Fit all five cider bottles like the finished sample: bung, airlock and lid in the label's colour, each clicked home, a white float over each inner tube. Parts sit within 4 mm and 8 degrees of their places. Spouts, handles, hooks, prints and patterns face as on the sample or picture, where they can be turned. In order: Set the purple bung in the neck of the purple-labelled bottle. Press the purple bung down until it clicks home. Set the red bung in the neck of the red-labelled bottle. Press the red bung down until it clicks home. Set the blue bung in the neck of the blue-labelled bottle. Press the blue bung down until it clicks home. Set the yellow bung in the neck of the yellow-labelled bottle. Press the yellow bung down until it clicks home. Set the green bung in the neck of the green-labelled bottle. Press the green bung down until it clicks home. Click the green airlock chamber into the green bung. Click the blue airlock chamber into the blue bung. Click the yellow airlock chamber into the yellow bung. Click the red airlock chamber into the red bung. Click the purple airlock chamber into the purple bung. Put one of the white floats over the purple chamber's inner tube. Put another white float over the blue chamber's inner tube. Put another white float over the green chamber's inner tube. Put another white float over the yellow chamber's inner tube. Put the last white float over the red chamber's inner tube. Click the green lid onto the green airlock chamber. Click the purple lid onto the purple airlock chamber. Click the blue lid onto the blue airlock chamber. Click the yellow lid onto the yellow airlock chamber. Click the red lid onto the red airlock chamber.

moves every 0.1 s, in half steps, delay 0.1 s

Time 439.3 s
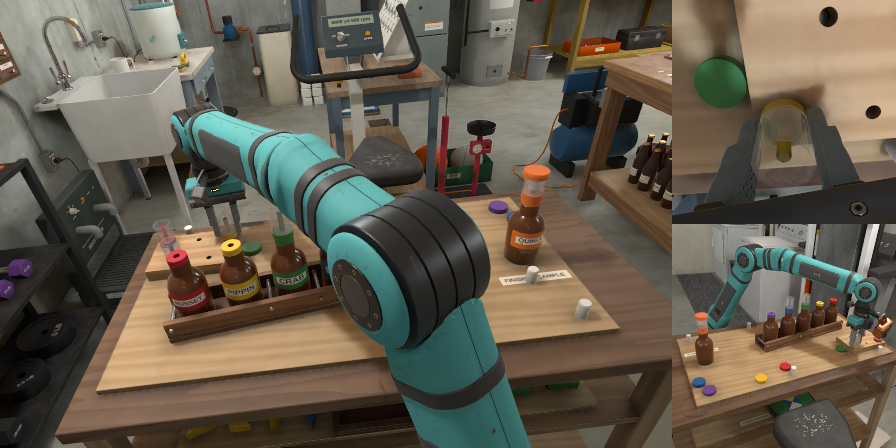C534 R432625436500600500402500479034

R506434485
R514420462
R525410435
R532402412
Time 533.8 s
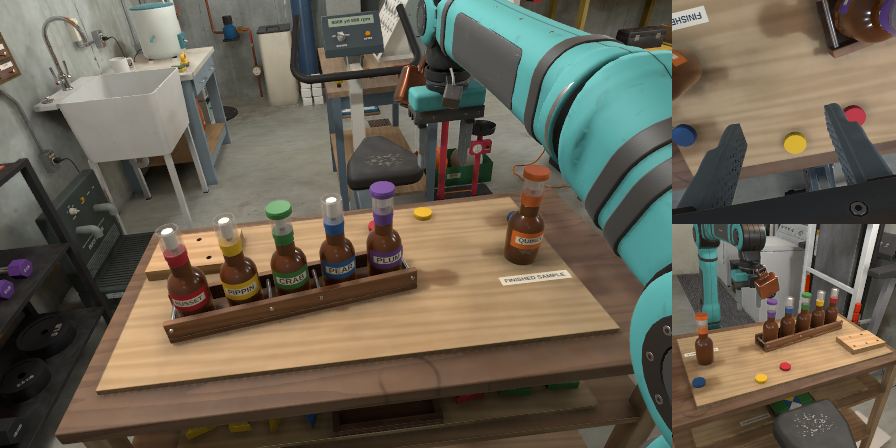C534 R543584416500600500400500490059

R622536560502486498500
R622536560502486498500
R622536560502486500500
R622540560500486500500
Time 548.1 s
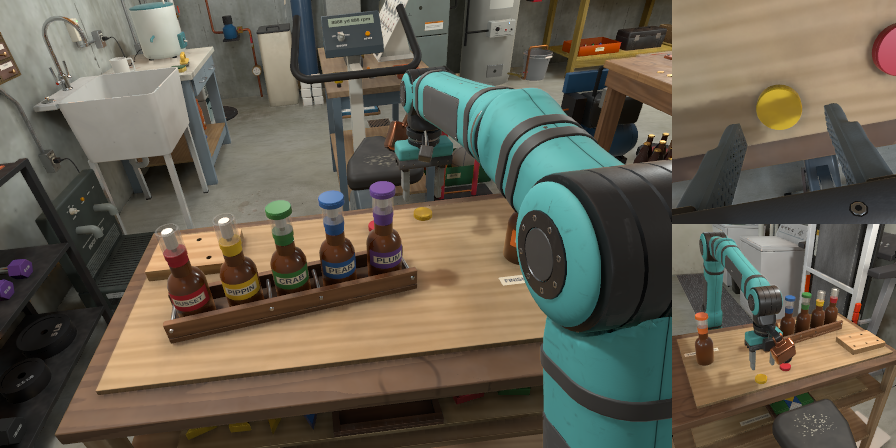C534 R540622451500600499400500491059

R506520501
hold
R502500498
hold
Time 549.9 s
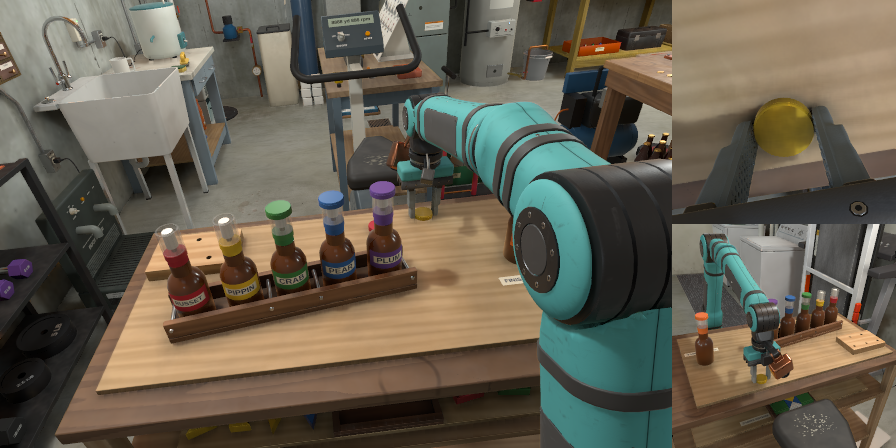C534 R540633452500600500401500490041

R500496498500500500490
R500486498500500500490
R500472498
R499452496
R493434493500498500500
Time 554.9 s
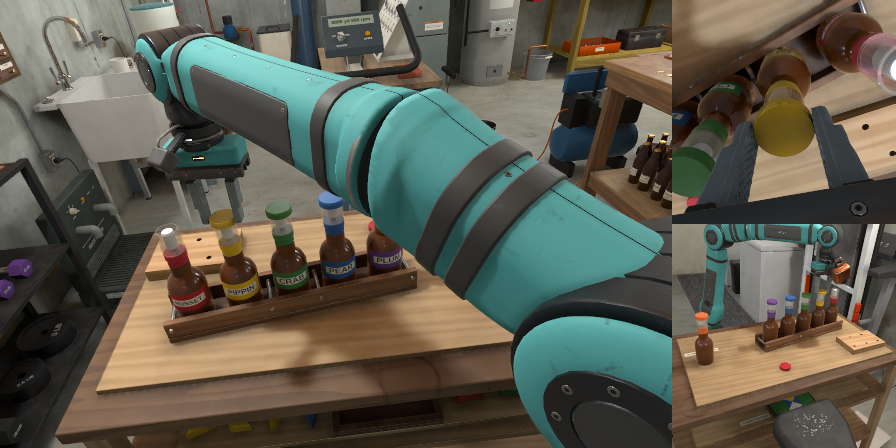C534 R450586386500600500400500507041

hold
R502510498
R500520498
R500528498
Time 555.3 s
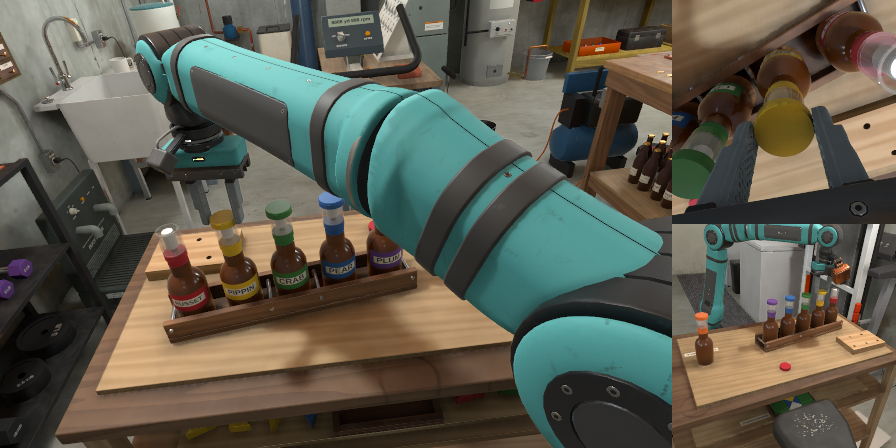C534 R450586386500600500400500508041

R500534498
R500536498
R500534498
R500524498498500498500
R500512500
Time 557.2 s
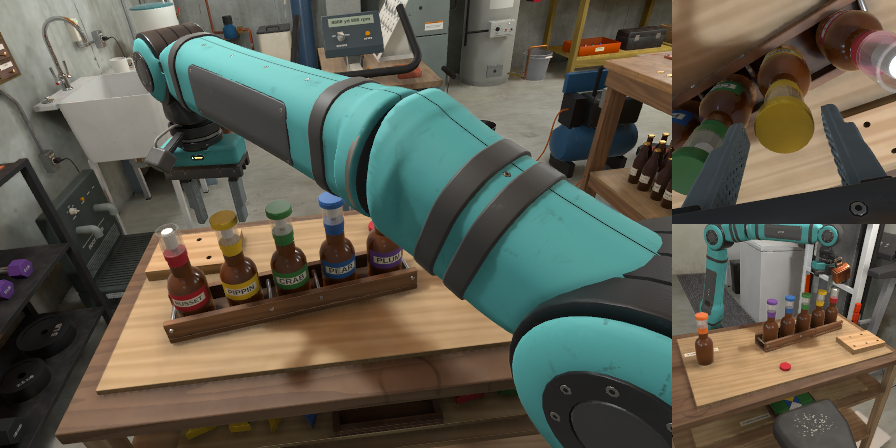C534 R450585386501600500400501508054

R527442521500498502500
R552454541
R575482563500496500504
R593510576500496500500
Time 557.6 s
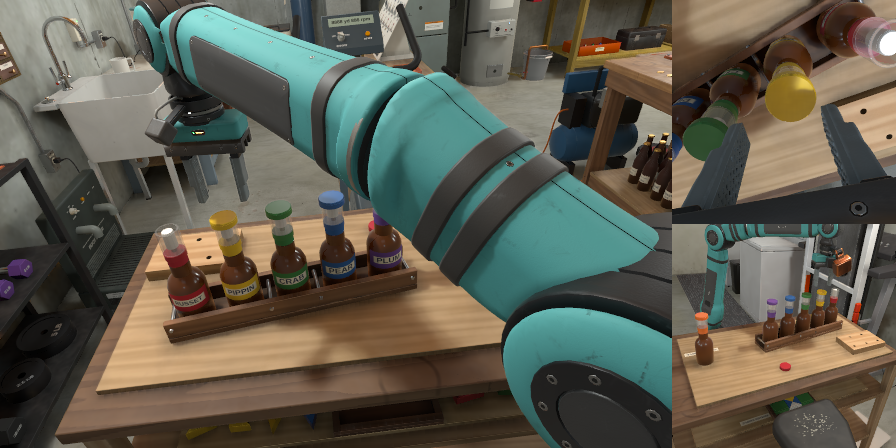C534 R453576389500600500400500507054

R600536583500494500500
R602552583500494500500
R602560583500494500500
R600566583500494498500
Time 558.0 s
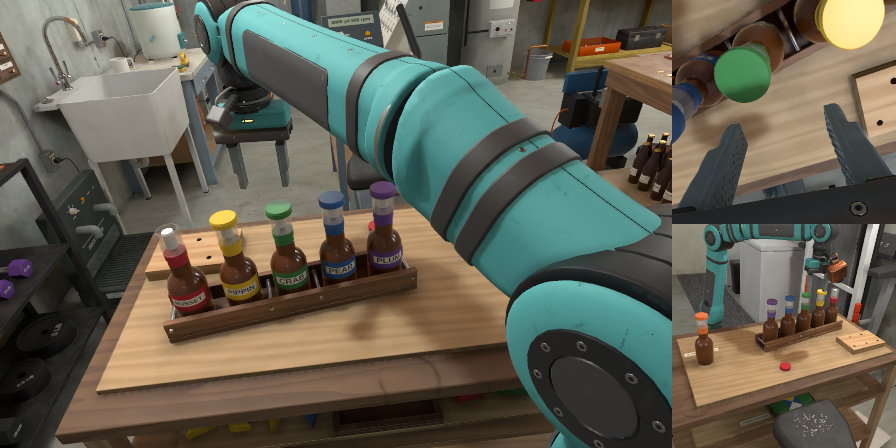C534 R468580402500600500400500504058

R598570581502494498500
R598572581502492498500
R596572580
R597572578500492500500
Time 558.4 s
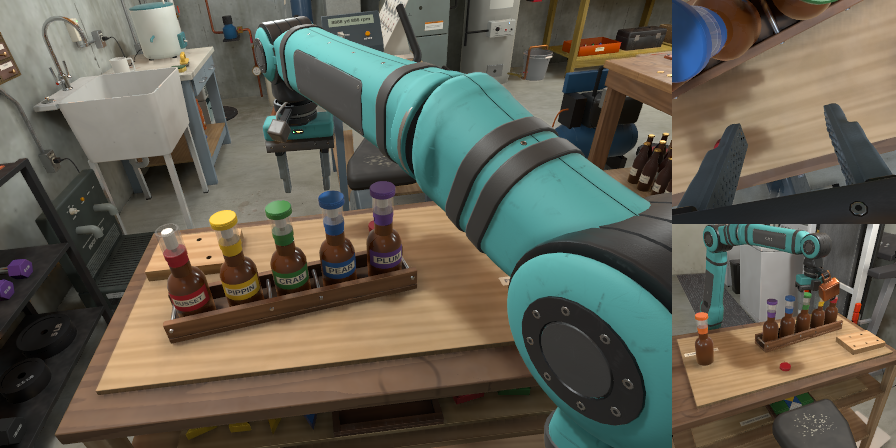C534 R483591415500600500400500501058

R595574578
R595578576500494500500
R591582575502494500500
R586586571502494498500
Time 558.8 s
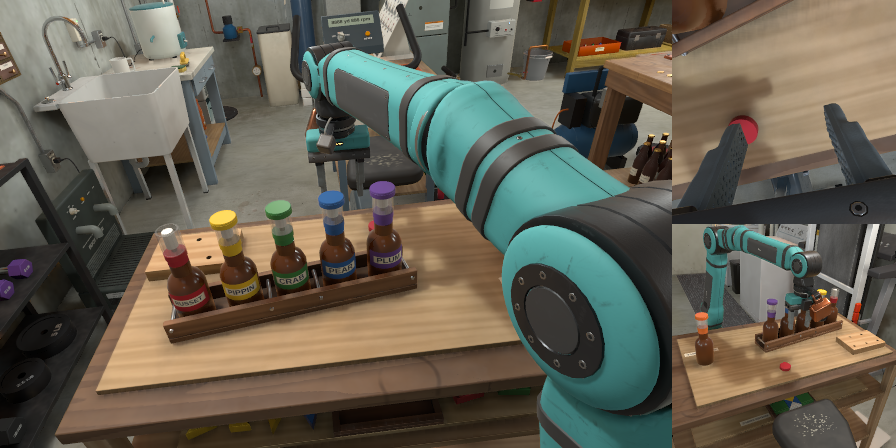C534 R498604428500600499400500497058

R575588563502494498500
R563586551
R545572534
R527558519500498500500
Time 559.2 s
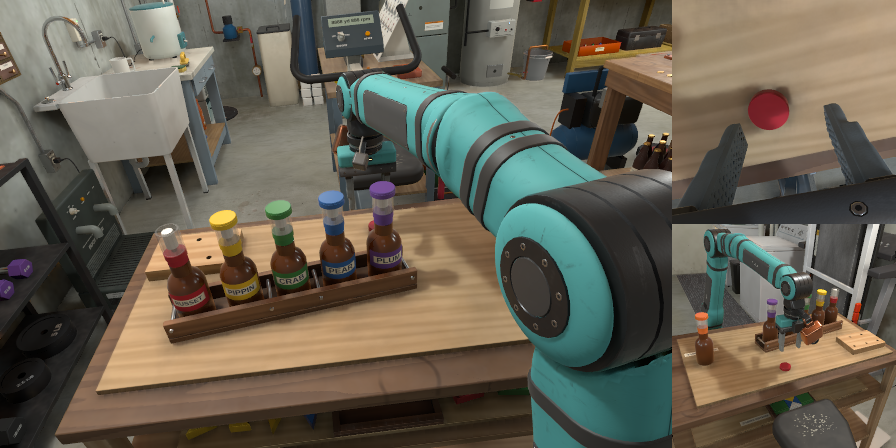C534 R510618439500600500400500494058

R513538508
hold
R504506499
hold
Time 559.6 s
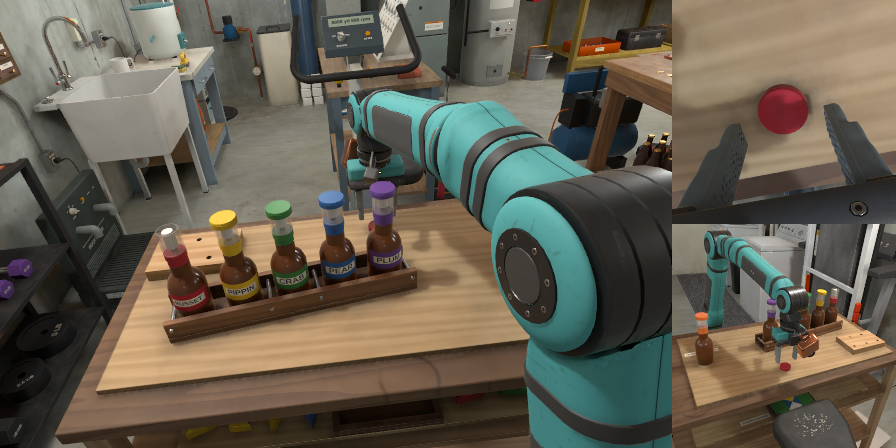C534 R513626442500600500400500493058

hold
hold
R500510498
R500522498
R500534498
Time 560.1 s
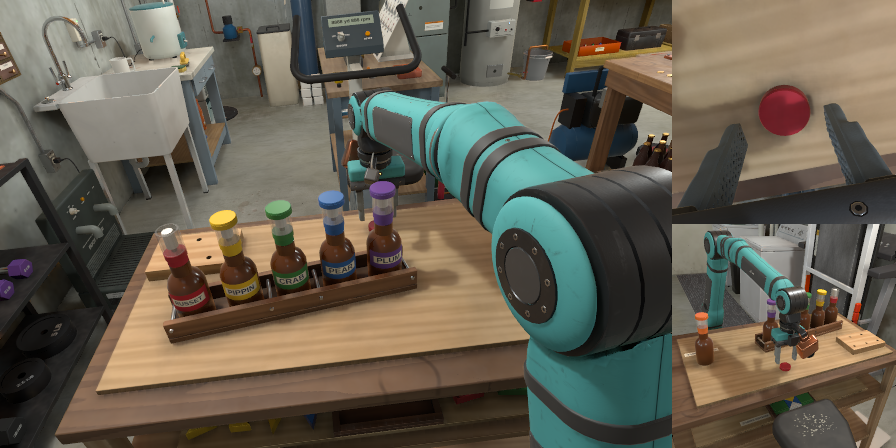C534 R514626442500600500400500493058

R502536498
R502528498
R502520498
hold
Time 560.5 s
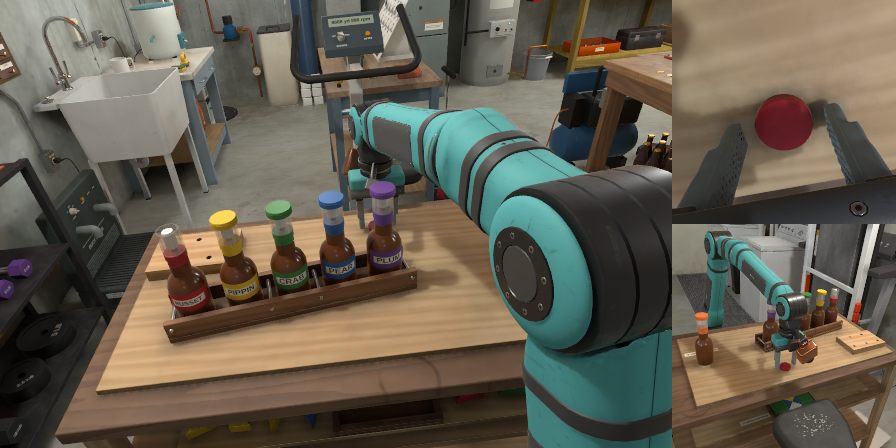C534 R514633442500600500400500493058

hold
hold
R500496498502500500460
R500496498502500500460
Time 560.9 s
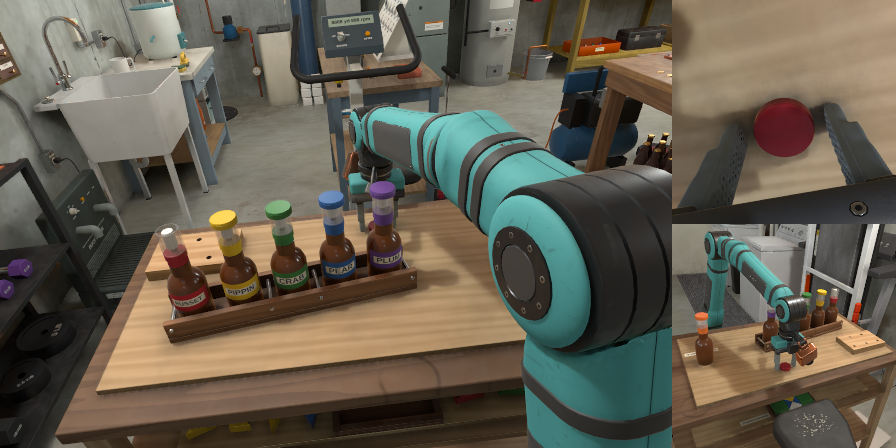C534 R514634442500600500400500493058

R500496498500500500460
R502498498500500500490
R502496498500500500490
R502486498500500500490
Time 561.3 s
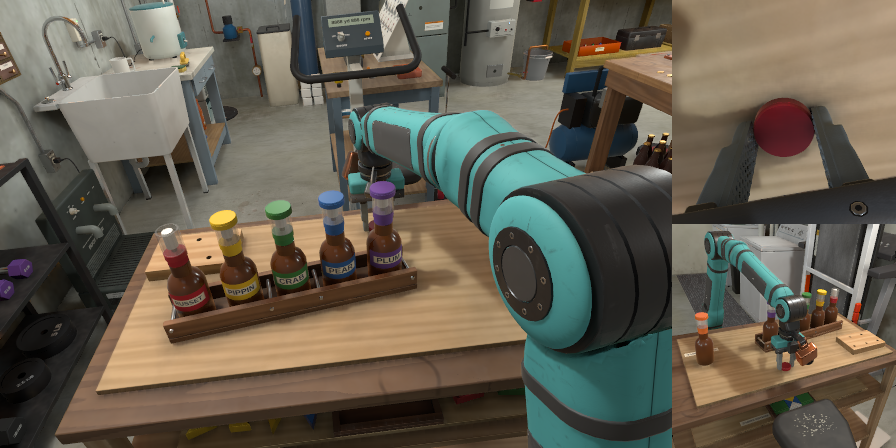C534 R514633442500600500400500493041

R503472496
R501452496500498500500
R497436495
R488410488500496500500
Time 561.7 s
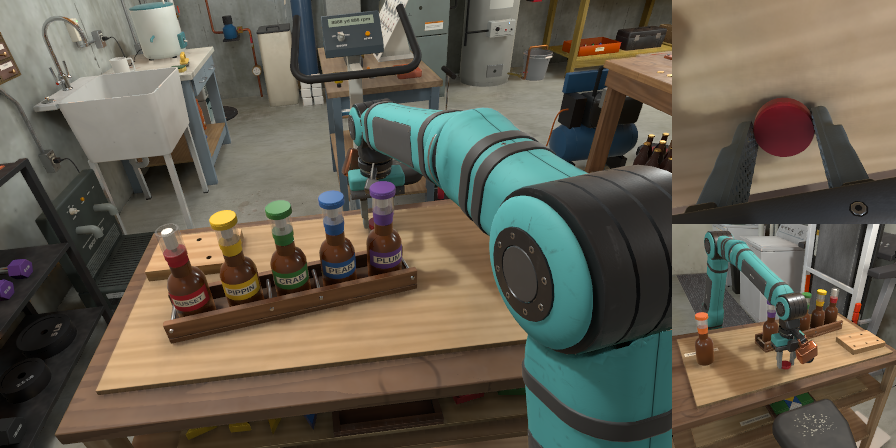C534 R514630442500600500400500493041

R475390480500494500500
R459378467500492500500
R442378456500490500500
R428390446500488500500
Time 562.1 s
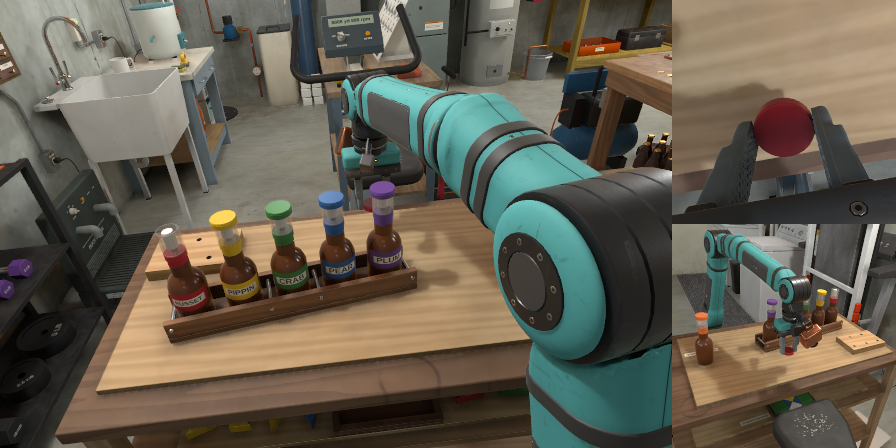C534 R510615440500600500400500490041

R417402438500488502500
R408414432500488502500
R402422428500488502500
R397434425500488500500
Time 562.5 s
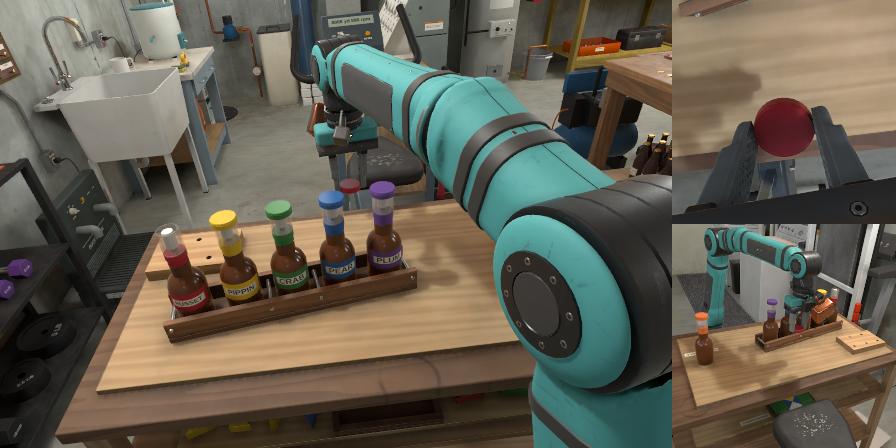C534 R496598430500600500401500483041

R393442422500488500500
R391446420500486500500
R392448418500486502500
R392450418500486502500
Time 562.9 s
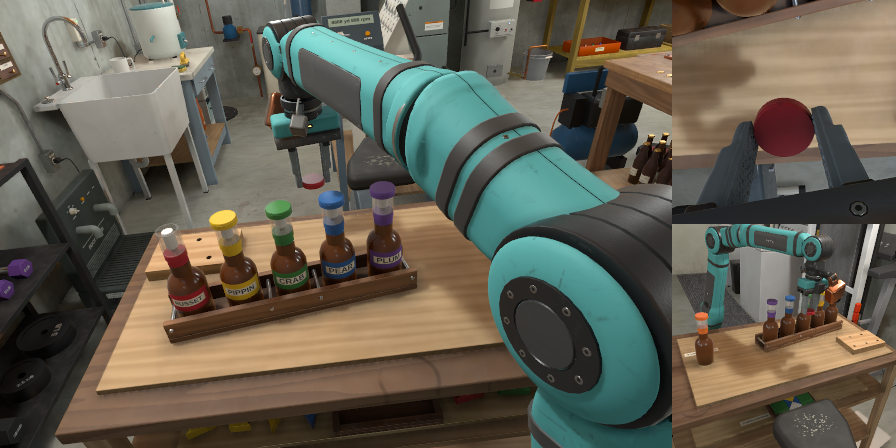C534 R481590419501600501403501477041

R390450417500488502500
R390452417498488502500
R389452419498488502500
R389454419498488502500
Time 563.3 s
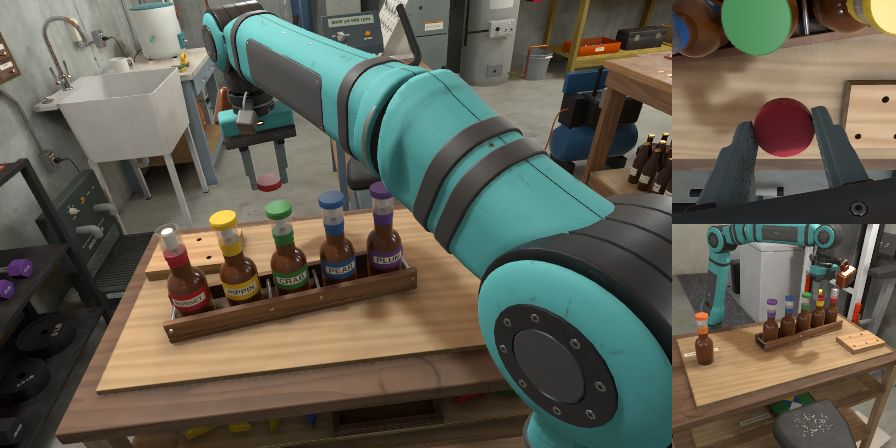C534 R463582406500600501405501470041

R389456419500488500500
R390460417500490500500
R392466418500490500500
R401476425500492502500
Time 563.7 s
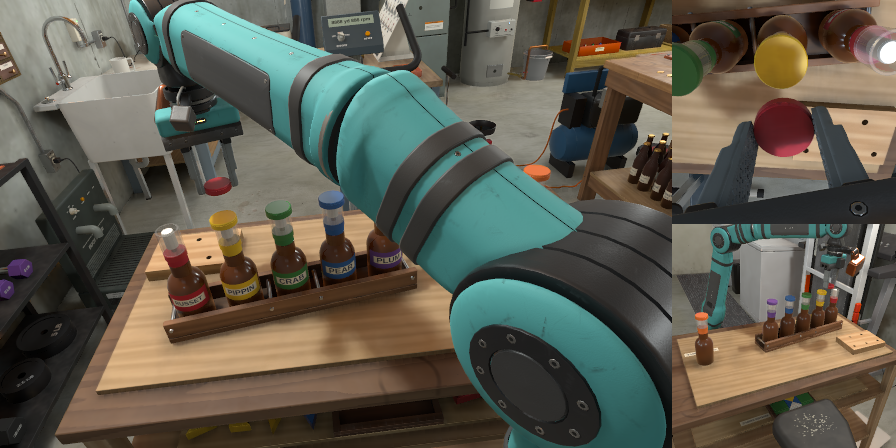C534 R446575394501600500407501464041

R415488436500494502500
R441502454500496502500
R462514470
R482514485
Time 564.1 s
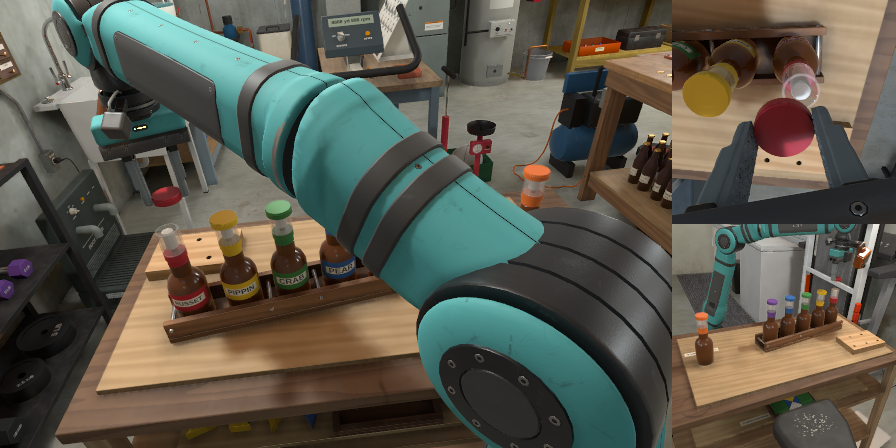C534 R431573384500600500408500460041

hold
hold
R503498496
hold
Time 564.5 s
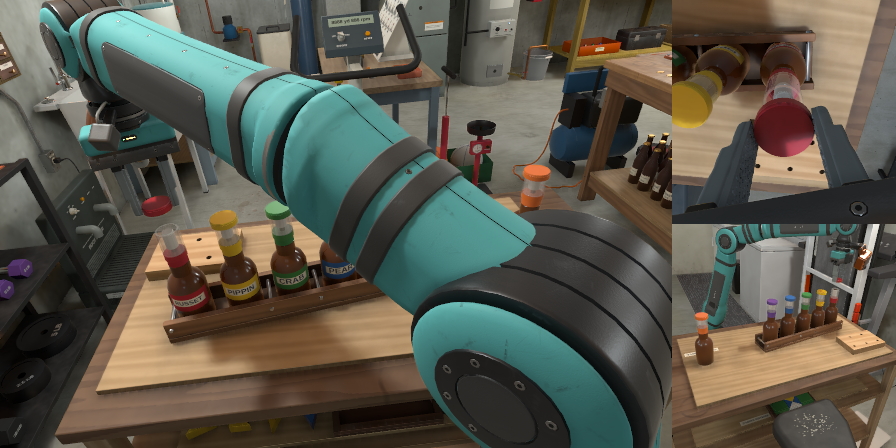C534 R428575382500600500408500460041

hold
R502508498
R502522498
R502540498
R503548496
R503542496500508500500
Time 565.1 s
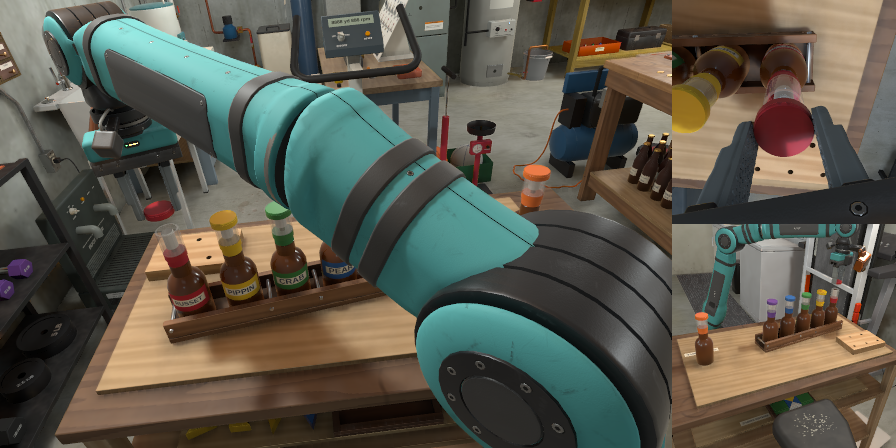C534 R429578382500600500408500460041

R503528496500516500500
R502514498500530500500
R502506498500540500500
R502504498500548500500
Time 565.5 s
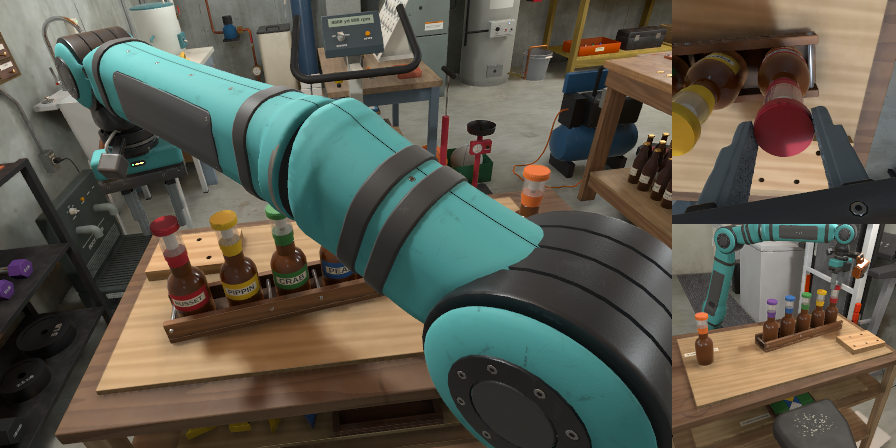C534 R429584382500600500406500466041

R500502498500552500500
R501502496500552500500
R501502496502550500500
R503502496502536500500
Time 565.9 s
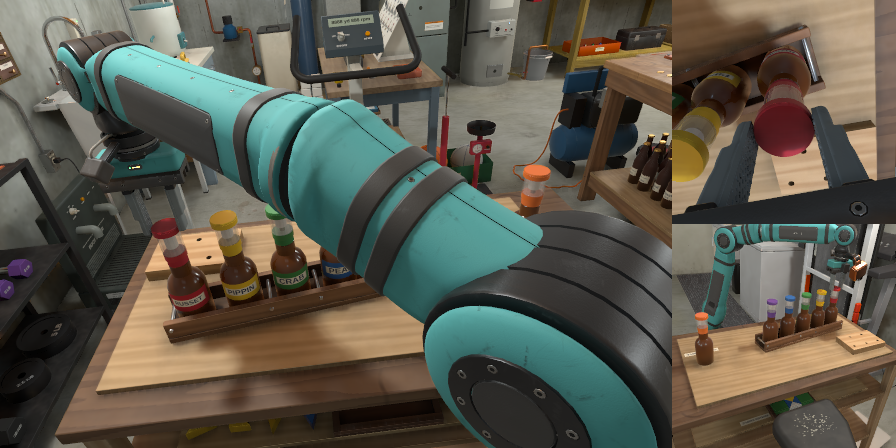C534 R429585382500600500400500493041

hold
hold
R502496498500502500500
hold
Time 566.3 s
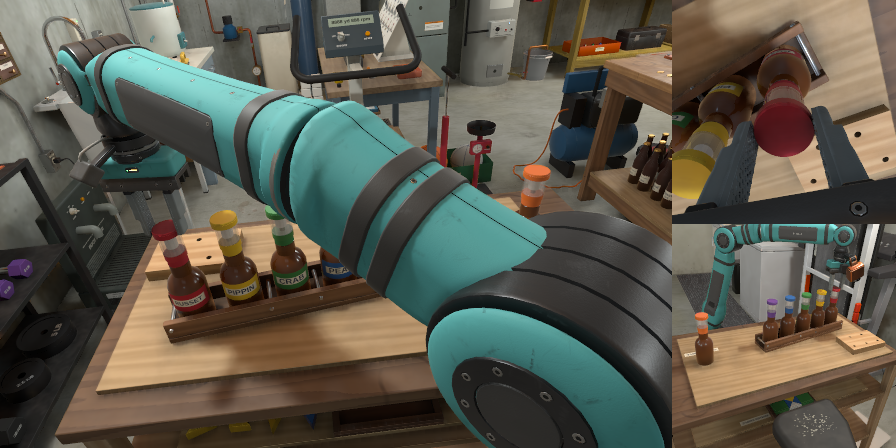C534 R429586382500600500400500509041

hold
R500510498
R500522498
R500528498
R502532498
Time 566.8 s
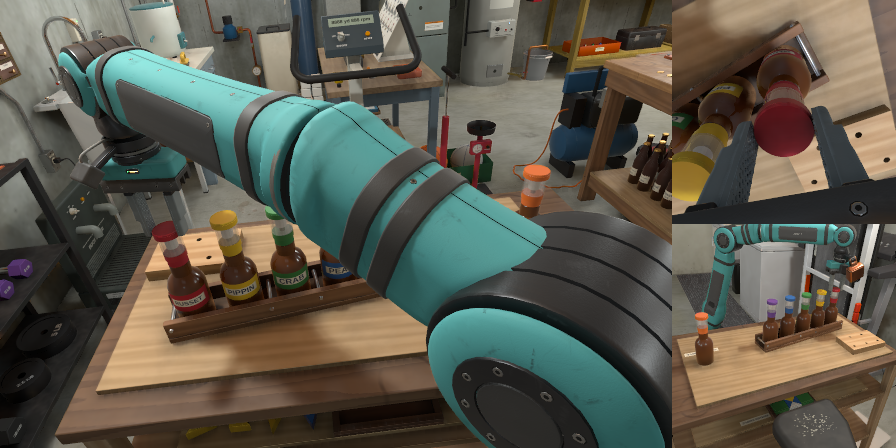C534 R429586382500600500400500509041

R500534498
hold
R500524498
R500512498
R500502498
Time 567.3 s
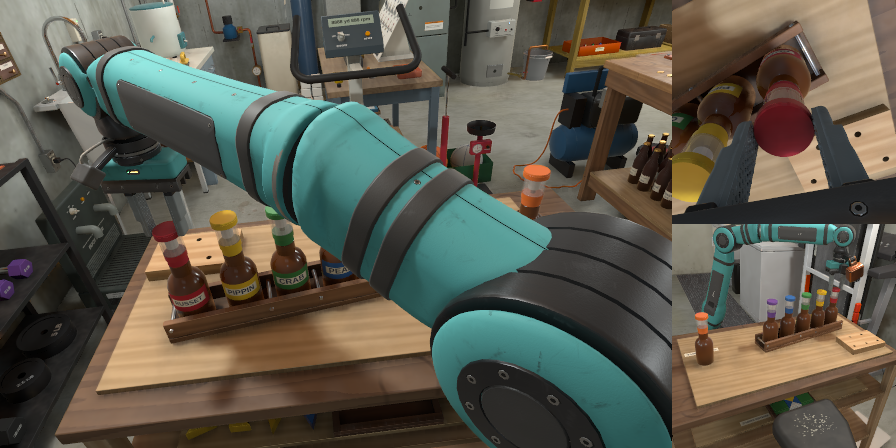C534 R429586382499600501400499509041

R502494498
R502492498
hold
hold
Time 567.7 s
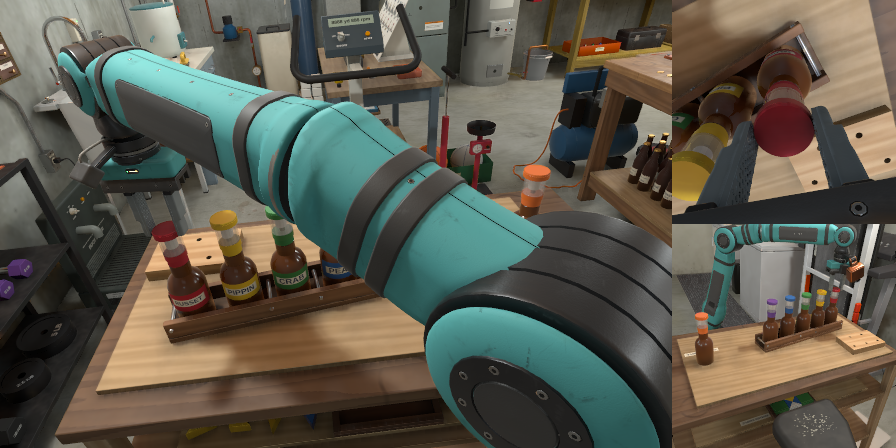C534 R429586382500600500400500509041

hold
R502492498500500500513
hold
hold
hold
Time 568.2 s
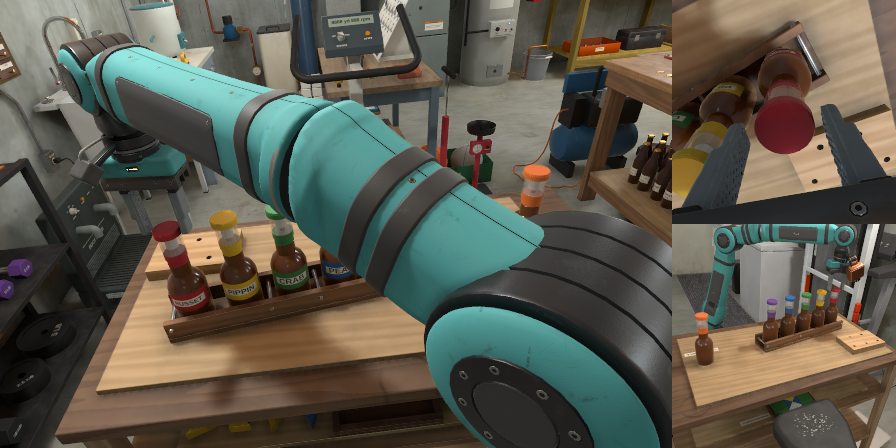C534 R429586382500600500400500509054

R501492496
R501480496
R501460496502500500540
R502438498502500500540
R502420498500500500540
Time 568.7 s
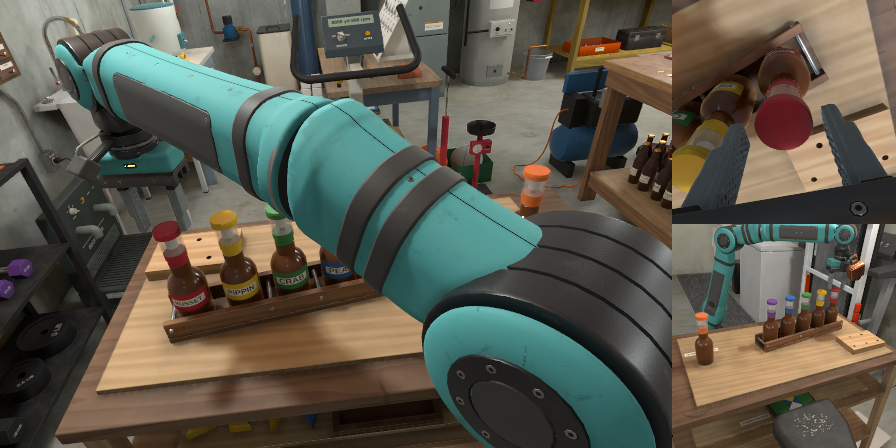C534 R429583382500600500400500509064

R502408498500500500524
R502416498
R503432496
R503454496
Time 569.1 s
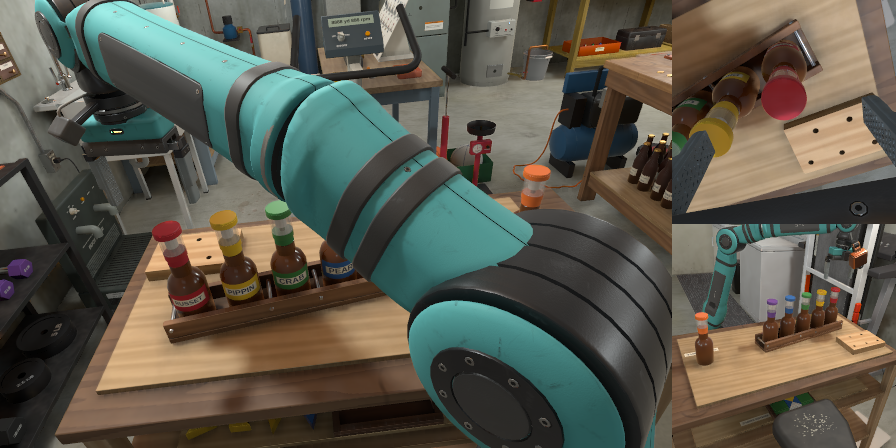C534 R429571382500600500400500509110

hold
hold
hold
hold
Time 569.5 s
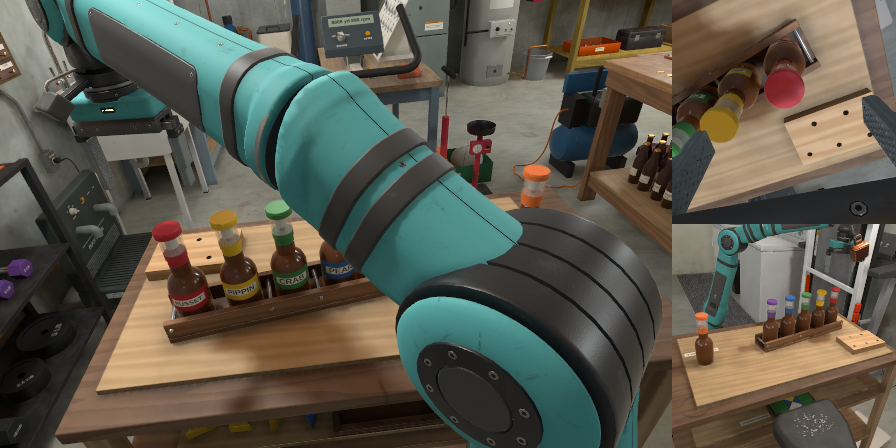C534 R429565382500600500400500509110

hold
hold
hold
hold
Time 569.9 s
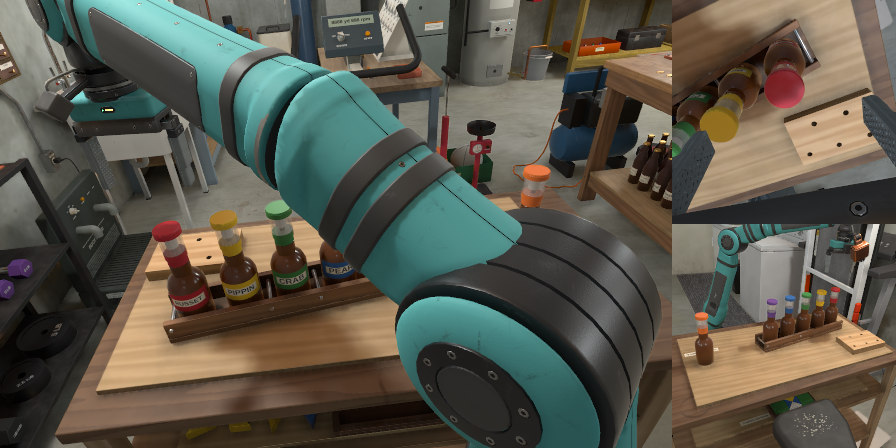C534 R429565382500600500400500509110

hold
hold
hold
hold
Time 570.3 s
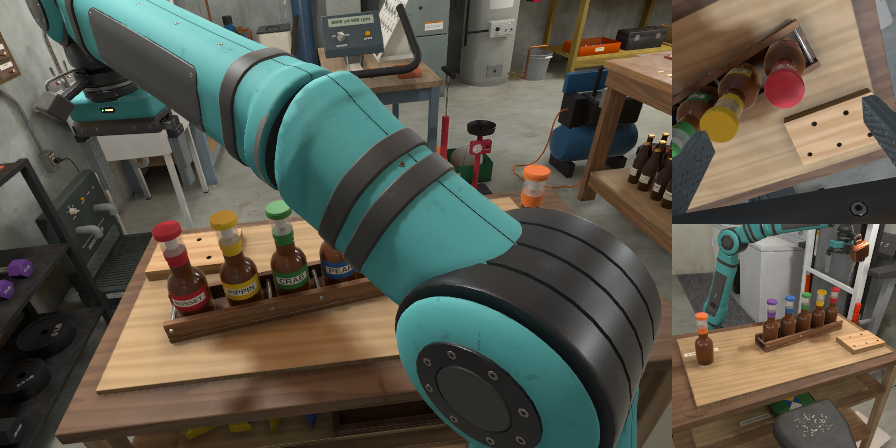C534 R429565382500600500400500509110

done
